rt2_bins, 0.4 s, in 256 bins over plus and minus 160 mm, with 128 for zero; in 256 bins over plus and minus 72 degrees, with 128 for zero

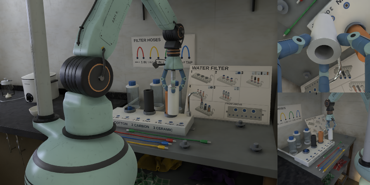R 457 38 216, -6 -2 -100, 80 60 -6, 45, tips 0 -30 146, 26 15 146, -26 16 146. Base. Camera -372 -605 495, 66 70 -27, 71 -70 -6

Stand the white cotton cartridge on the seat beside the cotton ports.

0 105 206 139 128 127 124 201 128 128 128 128 128 128 128 128 128 128 128 128
